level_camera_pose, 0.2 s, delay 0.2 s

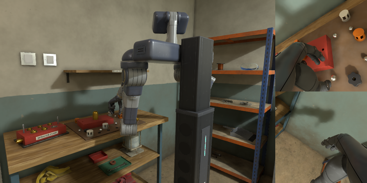R 532 285 1444, 0 100 0, -67 0 74, 96, tips 15 -12 123, 21 106 124, 4 106 125, -13 107 122, -28 104 102. L -156 303 1126, -1 100 0, 84 0 -54, 47, tips 15 -16 124, 24 -78 126, 6 -77 125, -10 -40 66, -21 -39 59. Base. Camera 398, 0 13 99, 100 0 0
R633571611500600500433500574096t500500500i500500500m500500500r500500500l500500500 L461576532499600500584500446047t500500500i500500500m500500500r500500500l500500500 B500500500

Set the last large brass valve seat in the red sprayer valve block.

L482580544500600500582500443047t500499500i500501500m500501500
